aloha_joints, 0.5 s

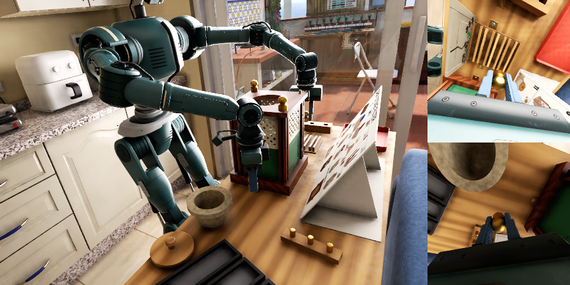R joints 83 35 -106 73 -89 70 10, 545 -230 102, 0 1 -100, -47 88 1, 26. L joints 87 31 -107 68 -85 71 -46, 566 216 128, 0 -1 -100, 99 13 0, 26. Torso joints 440. Base. Camera 826 -792 536, -52 74 -43, 85 52 -12
[1.514, 0.544, -1.865, 1.190, -1.488, 1.246, -0.796, 0.23, 1.456, 0.612, -1.844, 1.274, -1.557, 1.215, 0.183, 0.23, 0.440, 0.000, 0.000, 0.000]

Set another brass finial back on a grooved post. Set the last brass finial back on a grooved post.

[1.691, 0.550, -1.816, 1.238, -1.410, 1.425, -0.444, 0.00, 1.640, 0.720, -1.786, 1.537, -1.509, 1.401, -0.020, 0.00, 0.442, 0.000, 0.000, 0.000]
